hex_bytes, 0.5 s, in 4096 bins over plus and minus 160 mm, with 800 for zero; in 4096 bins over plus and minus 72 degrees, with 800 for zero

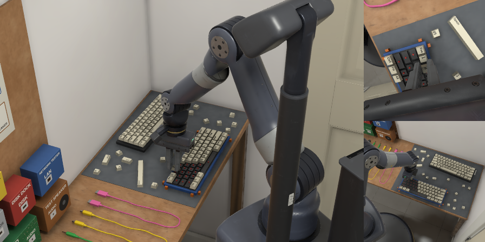R -43 1198 1394, -5 99 -12, -92 0 40, 14. Base. Camera 1252, -1 59 80, 100 2 0

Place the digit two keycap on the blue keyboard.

8007F786D80080080EE7E800800800
